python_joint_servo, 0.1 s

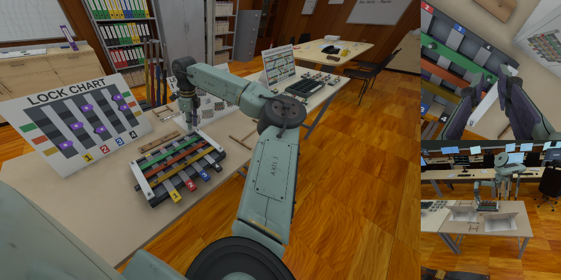R joints 4 107 -85 82 -73 97 -20, 669 353 113, -1 -1 -100, 99 15 -1, 22. Torso joints 619. Base. Camera 230 37 513, 65 32 -68, 44 -90 0
arm.servo_j([0.070, 1.870, -1.490, 1.423, -1.279, 1.698, -0.341])
arm.gripper.move(0.022)
torso.move(0.619)
base.move(0.000, 0.000, 0.000)

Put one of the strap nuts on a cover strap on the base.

arm.servo_j([-0.024, 1.851, -1.483, 1.361, -1.315, 1.713, -0.666])
